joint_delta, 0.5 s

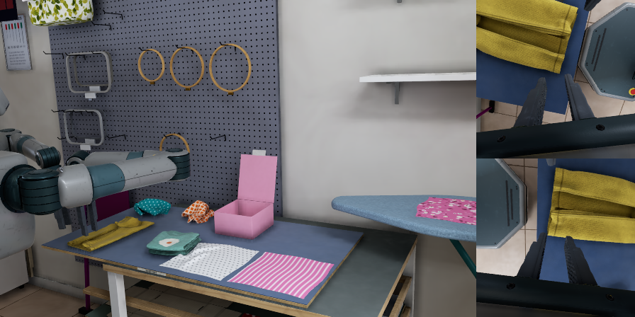R joints 90 24 -88 140 84 -91 31, 390 -46 96, 12 8 -99, 99 -9 12, 32. L joints 98 32 -95 141 87 -81 38, 395 89 98, 8 -9 -99, -94 -33 -5, 32. Torso joints 525. Base. Camera -734 -1326 657, 85 49 -20, 49 -87 -4

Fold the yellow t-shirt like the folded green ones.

R477504482506462506497500 L480477474502439502335500 B500500500
